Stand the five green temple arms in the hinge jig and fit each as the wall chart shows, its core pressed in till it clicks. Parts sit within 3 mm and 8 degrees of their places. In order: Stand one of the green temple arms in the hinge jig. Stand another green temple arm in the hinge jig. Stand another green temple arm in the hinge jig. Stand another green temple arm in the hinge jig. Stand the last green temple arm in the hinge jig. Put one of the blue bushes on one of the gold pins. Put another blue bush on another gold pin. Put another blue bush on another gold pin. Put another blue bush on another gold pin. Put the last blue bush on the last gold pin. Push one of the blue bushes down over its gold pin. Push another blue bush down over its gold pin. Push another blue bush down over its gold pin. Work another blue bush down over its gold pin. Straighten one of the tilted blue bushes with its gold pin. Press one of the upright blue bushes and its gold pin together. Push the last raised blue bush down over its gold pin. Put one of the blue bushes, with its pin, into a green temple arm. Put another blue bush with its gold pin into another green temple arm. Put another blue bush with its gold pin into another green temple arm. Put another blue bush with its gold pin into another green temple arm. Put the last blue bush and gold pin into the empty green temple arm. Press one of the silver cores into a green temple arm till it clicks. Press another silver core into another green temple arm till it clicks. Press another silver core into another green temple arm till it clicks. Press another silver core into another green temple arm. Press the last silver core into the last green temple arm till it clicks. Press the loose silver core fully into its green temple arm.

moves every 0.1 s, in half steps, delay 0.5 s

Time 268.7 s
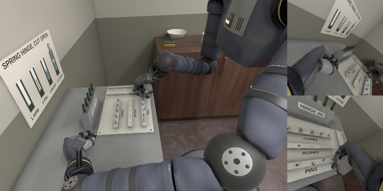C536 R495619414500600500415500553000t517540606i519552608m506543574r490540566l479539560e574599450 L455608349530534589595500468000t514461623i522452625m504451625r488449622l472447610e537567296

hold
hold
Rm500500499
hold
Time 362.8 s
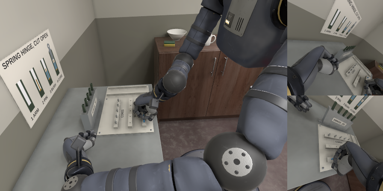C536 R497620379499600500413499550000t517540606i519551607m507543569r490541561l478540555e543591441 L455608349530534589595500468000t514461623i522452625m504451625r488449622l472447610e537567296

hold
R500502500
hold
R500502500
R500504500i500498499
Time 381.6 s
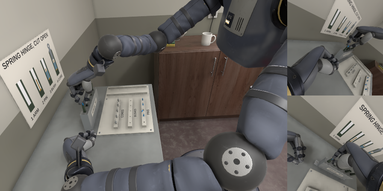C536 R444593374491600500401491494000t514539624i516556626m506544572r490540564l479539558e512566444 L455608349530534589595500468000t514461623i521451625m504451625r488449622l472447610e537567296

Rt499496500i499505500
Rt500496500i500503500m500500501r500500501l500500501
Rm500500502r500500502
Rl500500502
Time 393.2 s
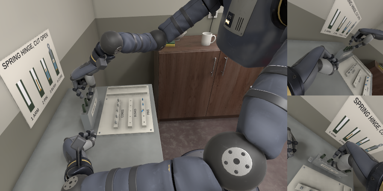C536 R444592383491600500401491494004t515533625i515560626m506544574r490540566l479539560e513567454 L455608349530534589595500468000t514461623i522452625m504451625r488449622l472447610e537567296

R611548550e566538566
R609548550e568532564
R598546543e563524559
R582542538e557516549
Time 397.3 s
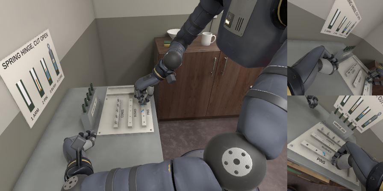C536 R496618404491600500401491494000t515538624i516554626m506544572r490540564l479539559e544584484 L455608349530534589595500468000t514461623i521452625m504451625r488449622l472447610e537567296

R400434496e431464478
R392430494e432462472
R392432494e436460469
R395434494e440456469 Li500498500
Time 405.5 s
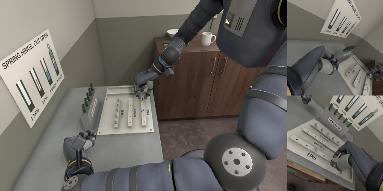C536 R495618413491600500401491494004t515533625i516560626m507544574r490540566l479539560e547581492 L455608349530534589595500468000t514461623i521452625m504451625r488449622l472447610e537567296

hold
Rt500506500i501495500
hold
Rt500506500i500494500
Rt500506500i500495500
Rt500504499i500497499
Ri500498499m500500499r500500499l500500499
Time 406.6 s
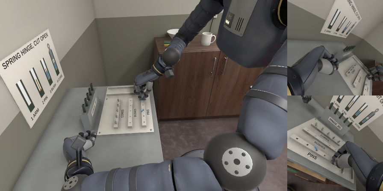C536 R495618413491600500401491494000t515539625i516555626m507544574r490540566l479539560e548581492 L455608349530534589595500468000t514461623i521452625m504451625r488449622l472447610e537567296

R498492500
R486478499 Li500498500
R466462498
R440448495e451482487
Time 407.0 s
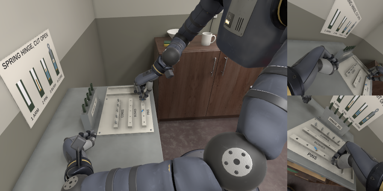C536 R495618413491600500401491494000t515538625i516553626m507544572r490540565l479539558e547581492 L455608349530534589595500468000t514461623i521452625m504451625r488449622l472447610e537567296

R416440495e437474479
R397434494e432470474
R394432494e430468470
R394432494e432466468
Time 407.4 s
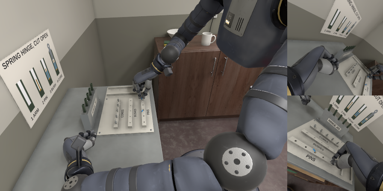C536 R490612413491600500401491494000t514538625i516553626m507544572r490540564l479539558e545580491 L455608349530534589595500468000t514461623i521452625m504451625r488449622l472447610e537567296

R394434494e438462465 Li501497500
R399446494e446464465
R412466495e458470468
R432486498e471480476
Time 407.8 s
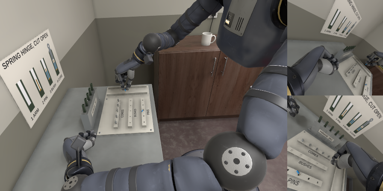C536 R470600411491600500401491494000t514538625i516553626m507544572r490540564l479539558e530574486 L455608349530534589595500468000t514461623i521452625m504451625r488449622l472447610e537567296

R454500499
R476510499
R490512501
R498510500
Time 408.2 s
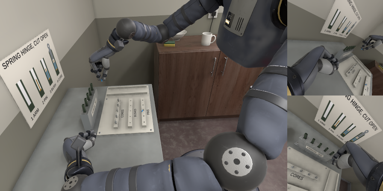C536 R448588410492600500400492494000t514538625i516553626m507544572r490540564l479539558e518566478 L455608349530534589595500468000t514461623i522452625m504451625r488449622l472447610e537567296

R502506500 Li500498500
R502504500
hold
hold
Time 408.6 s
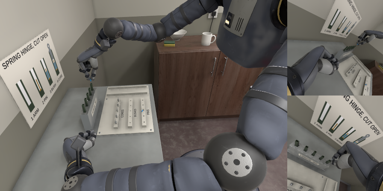C536 R441590410491600500401491494000t514538625i516553626m507544572r490540564l479539558e515565475 L455608349530534589595500468000t514461623i522452625m504451625r488449622l472447610e537567296

hold
hold
hold
hold
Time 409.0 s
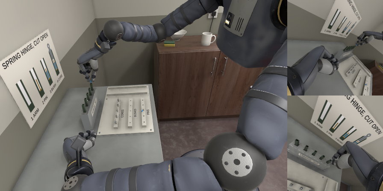C536 R441590410491600500401491494000t514538625i516553626m507544572r490540564l479539558e516565475 L455608349530534589595500468000t514461623i521452625m504451625r488449622l472447610e537567296

R498502500
hold
R500504500
R500506500
R500506502
R500504502
R500504500
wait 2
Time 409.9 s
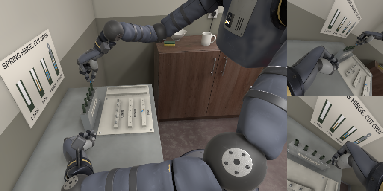C536 R441591410491600500401491494000t514538625i516553626m507544572r490540564l479539558e516566475 L455608349530534589595500468000t514461623i521452625m504451625r488449622l472447610e537567296

hold
hold
hold
R500502500
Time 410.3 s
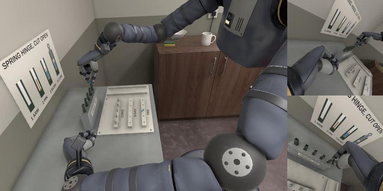C536 R441592410491600500401491494000t514538625i516553626m507544572r490540564l479539558e516566475 L455608349530534589595500468000t514461623i521452625m504451625r488449622l472447610e537567296

R500504500
R502506500
Rt501503499
R500502502t500501500
Rt500499500
R500500500t500498500i500503501
Rt500497500i499505501
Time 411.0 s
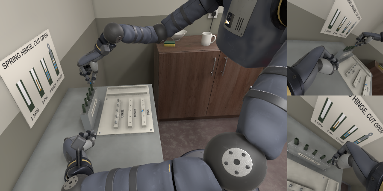C536 R441593410491600500401491494000t514538625i516553626m507544572r490540564l479539558e516566475 L455608349530534589595500468000t514461623i521452625m504451625r488449622l472447610e537567296

Rt500497500i499506501
Rt500497499i499508499m500500501r500500501l500500501
Ri499507499
Rt501500499m500500501r500500501
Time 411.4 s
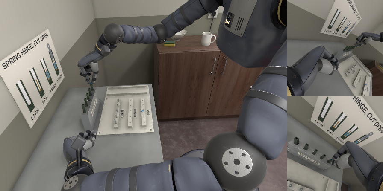C536 R441593410491600500401491494000t514535625i517552626m507544572r490540564l479539558e517566475 L455608349530534589595500468000t514461623i521452625m504451625r488449622l472447610e537567296

Ri500502500m500500501r500500501
Rl500500501
hold
hold
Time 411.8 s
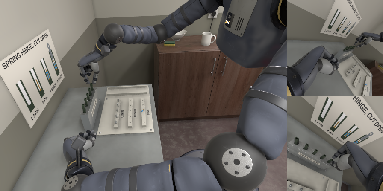C536 R441593410491600500401491494004t514532625i516559626m507544573r490540565l479539559e517566475 L455608349530534589595500468000t514461623i521452625m504451625r488449622l472447610e537567296

R502496500
R508490502
R522488501500498500500
R540488498500492500500t500496500i499504500
R556494493502482498500t500487500i499512500
R567500486502470496500t500482500i500518500
R573508478502458494500i500514500
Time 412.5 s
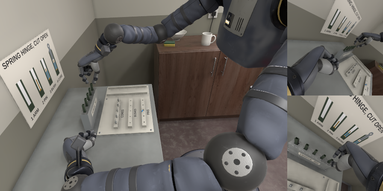C536 R442593410491600500401491494004t515533624i516561626m507544574r490540566l478539560e517566476 L455608349530534589595500468000t514461623i521452625m504451625r488449622l472447610e537567296

R571510472504450492500e512492533
R565510472504450492500
R559510477502454492500
R545508481500466494500
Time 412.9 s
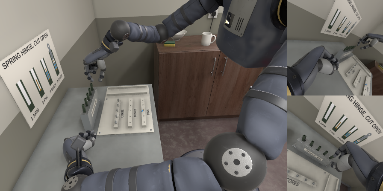C536 R451591409492600500402492484017t515525624i515569626m507544574r490540566l478539560e520568481 L455608349530534589595500468000t514461623i521452625m504451625r488449622l472447610e537567296

R529504488500478496500
R514502493500488498500
hold
hold
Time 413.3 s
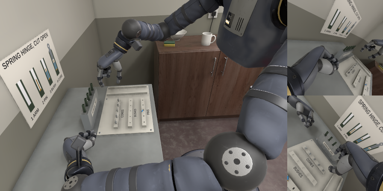C536 R467593403497600500413498450032t515514624i515579626m507544574r490540566l478539560e522566487 L455608349530534589595500468000t514461623i521452625m504451625r488449622l472447610e537567296

hold
Ri500501500
Rt500494501i500508501
Rt500485501i500517500
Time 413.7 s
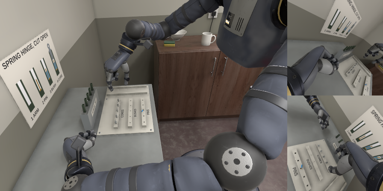C536 R472594401499600500422499438033t515514624i515579626m507544574r490540566l478539560e523566487 L455608349530534589595500468000t514461623i521452625m504451625r488449622l472447610e537567296

Rt500478499i500522498
Rt500481498i500517497
hold
Li500498500
hold
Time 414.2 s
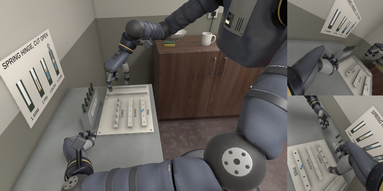C536 R472594401499600500421499438050t515503625i515593626m507544574r490540566l478539560e523566487 L455608349530534589595500468000t514461623i521452625m504451625r488449622l472447610e537567296

hold
R504502500500494500500t500506502i500488502
R506504498500486500500t500511501i500482498
R510506497500476500500t500512501i500485496
R516508495500466500500t500510498i500488485
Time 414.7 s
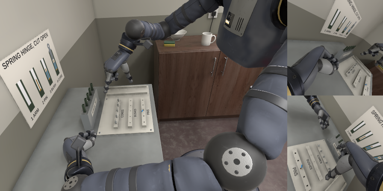C536 R472594401499600500421499438072t515488623i515605624m507544574r490540566l478539560e523566487 L455608349530534589595500468000t514461623i521452625m504451625r488449622l472447610e537567296

R518508493500460500500t500509493i501489485
R518508493500458500500t500511487i501490489
R518508495500456500500t501511485i502490497
R520510495500456500500t501512489i501489500
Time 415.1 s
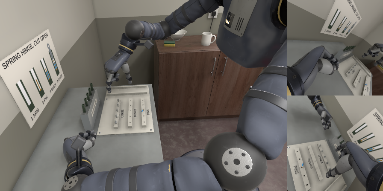C536 R473595400499600500428500430052t515499625i515588622m507544574r490540566l478539560e523565489 L455608349530534589595500468000t514461623i521452625m504451625r488449622l472447610e537567296

R520510493500458500500t501511494i501488500
R518510493500458500500t501510498i501495500
R518510493500456498500t501510499i501495499
R520510493500456498500i500497500
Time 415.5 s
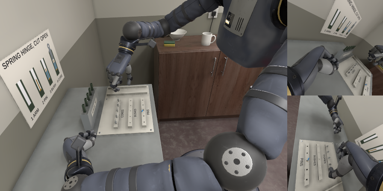C536 R477597399499600500454500411031t516513612i516573608m507544574r490540566l478539560e522563491 L455608349530534589595500468000t514461623i521452625m504451625r488449622l472447610e537567296

R520510493500456500500t501505500i500499500
R518510493500456500500t500502498i501493497m500500499r500500499l501500499
R518510493502456498500t500499500i500499500m499500500r499500500l501500500
R516512495502458498500t500501499i500497499
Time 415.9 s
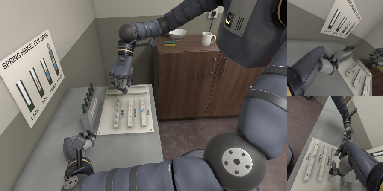C536 R481599397500600500485500401012t517526607i518563608m507544574r490540566l478539560e521561490 L455608349530534589595500468000t514461623i521452625m504451625r488449622l472447610e537567296

R514514493504458496500t501511496i501492496m500500498r500501498l500500498 Li501497500
R514516495506458496500t500501500i500501500m500500501r501500500l500499500
R514514493506458494500t500499502i499505502m500500501r500500501l500500501
R512514493506456494500l500500501
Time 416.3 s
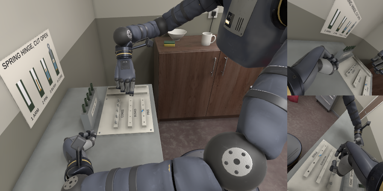C536 R486601396500600501519500402005t518531605i519558606m506544574r490540566l479539559e518561486 L455608349530534589595500468000t514461623i521452625m504451625r488449622l472447610e537567296

R512516493506456494500
R512516493506458494500
R514514493506458494500
R514514495506458496500
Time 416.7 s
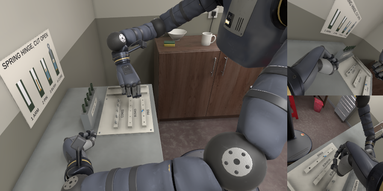C536 R489604395503600504549502413002t518534605i519558607m506544574r490540566l479539559e514560478 L455608349530534589595500468000t514461623i522452625m504451625r488449622l472447610e537567296

R512516493506458496500 Li500498500
R512516493506460494500
R512518495504466496500
R508522496502476498500
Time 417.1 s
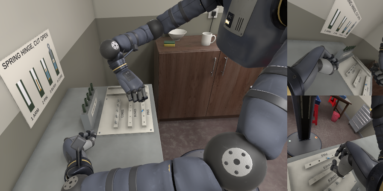C536 R492608393506599510575502434004t518533607i518561608m506544574r490540566l478539560e509560468 L455608349530534589595500468000t514461623i522452625m504451625r488449622l472447610e537567296

R504526498502486498500
R502528500
R502522502500498500500
R502514500
